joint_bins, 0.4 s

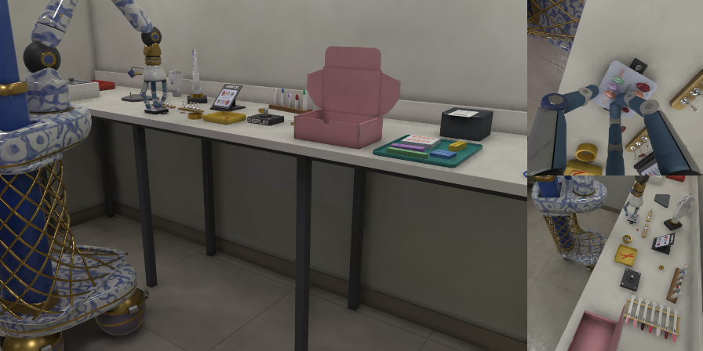R joints 32 24 -5 119 4 37 -15, 376 -237 836, 0 0 -100, 90 -43 0, 19, tips 0 -35 147, 7 5 147, -7 5 147. Torso joints 469. Base. Camera -1387 -1100 1153, 92 23 -30, 24 -97 -1

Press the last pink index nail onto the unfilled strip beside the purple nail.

128 127 128 128 128 129 128 31 128 129 128 128 128 128 128 128 128 128 128 128 128
